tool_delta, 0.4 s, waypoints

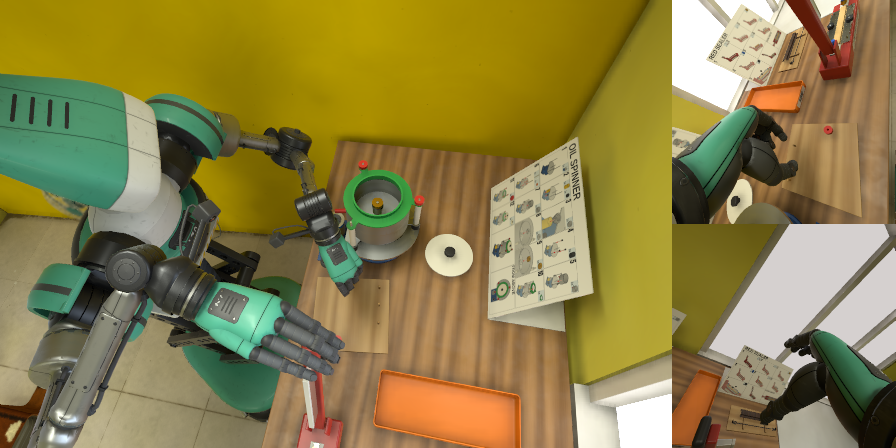R -92 558 148, 46 87 -19, 80 -50 -33, 96, tips 15 -12 123, 21 106 124, 4 106 125, -13 107 122, -28 104 102. L -69 931 376, -1 100 1, -50 -1 87, 20, tips 15 -22 124, 15 -71 125, 6 -44 74, -10 -40 66, -22 -39 60. Base. Camera 1129, -7 86 50, 100 8 0

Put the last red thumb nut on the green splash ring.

L556436616501500493500t501500500i500500500m500500500r500500500l500500499 B500500500
